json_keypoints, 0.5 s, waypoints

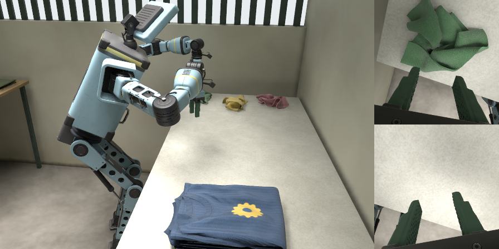R 398 -291 964, 1 0 -100, 27 -96 0, 44. L 543 335 956, 0 0 -100, -18 -98 0, 48. Base. Camera 103 -1671 1540, 17 90 -41, 98 -18 0
{"right": {"points": [397.6, -290.9, 1083.5, 389.8, -259.9, 963.5, 407.2, -321.8, 963.6]}, "left": {"points": [543.3, 335.2, 1075.7, 537.0, 301.5, 955.8, 549.4, 368.1, 955.6]}, "base": [0.0, 0.0, 0.000]}

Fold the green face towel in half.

{"right": {"points": [397.7, -290.8, 1083.5, 389.8, -259.9, 963.5, 407.2, -321.7, 963.6]}, "left": {"points": [555.6, 408.0, 975.5, 539.3, 361.2, 861.1, 560.7, 424.8, 852.0]}, "base": [0.1, -0.1, 0.001]}
